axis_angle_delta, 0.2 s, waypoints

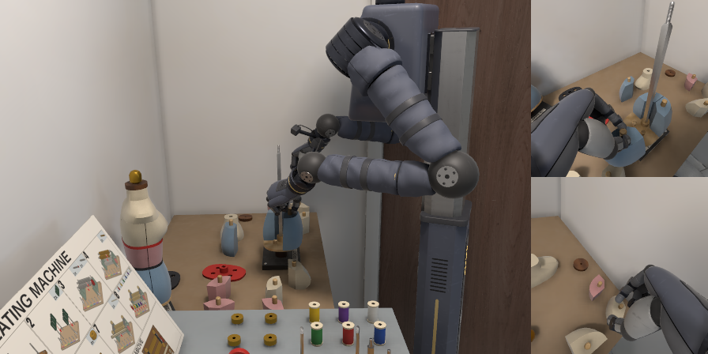R 380 -200 173, 12 17 -98, 77 -64 -2, 11, tips 15 28 124, 15 65 125, 6 44 74, -10 40 66, -22 39 59. L 269 144 198, 3 -54 -84, -100 -5 0, 1, tips 14 -34 125, 16 -55 126, 6 -45 63, -10 -43 56, -22 -42 51. Base. Camera -230 1330 680, 41 -86 -29, -91 -42 -3

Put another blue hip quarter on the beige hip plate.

right position: -0.1 0.1 0.0; rotation: -0.55 -0.34 0.76 0.4; gripper: 1.1; thumb: 0.0 0.0 0.0; index: 0.0 0.0 0.0; middle: 0.0 0.0 0.0; ring: 0.0 0.0 0.0; little: 0.0 0.0 -0.1
left position: 2.3 -5.4 -1.0; rotation: -0.11 -0.10 -0.99 0.9; gripper: 0.0; thumb: 0.1 -1.1 -0.3; index: 0.1 1.0 -0.3; middle: 0.0 0.1 0.0; ring: 0.0 0.0 0.0; little: 0.1 0.0 0.1
base: 0.0 0.0 -0.1
